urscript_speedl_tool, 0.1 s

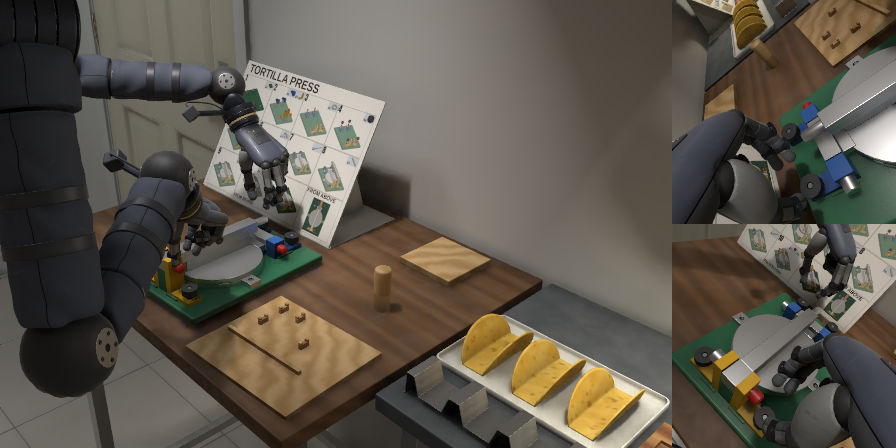R -242 584 1038, -23 97 10, 40 0 91, 30, tips 15 24 125, 24 69 125, 7 70 126, -10 40 66, -22 39 60. L -141 603 1289, 0 100 0, -73 0 68, 32, tips 16 -24 125, 23 -70 126, 6 -70 125, -10 -40 65, -21 -39 59. Base. Camera 699, 0 46 89, 100 0 0

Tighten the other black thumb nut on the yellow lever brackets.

speedl(in_tool([-0.007, 0.009, 0.051, 0.01, -0.67, -0.22]), a=5) # right
rq_move(174) # right
set_thumb([0.000, 0.000, 0.000]) # right
set_index([0.000, 0.000, 0.000]) # right
set_middle([0.000, 0.000, 0.000]) # right
set_ring([0.000, 0.000, 0.000]) # right
set_little([0.000, 0.000, 0.000]) # right
speedl(in_tool([0.002, -0.004, -0.012, 0.04, 0.00, 0.55]), a=5) # left
rq_move(172) # left
set_thumb([0.000, 0.000, 0.000]) # left
set_index([0.000, 0.000, 0.000]) # left
set_middle([0.000, 0.000, 0.000]) # left
set_ring([0.000, 0.000, 0.000]) # left
set_little([0.000, 0.000, 0.000]) # left
set_base([0.000, 0.000, 0.00])
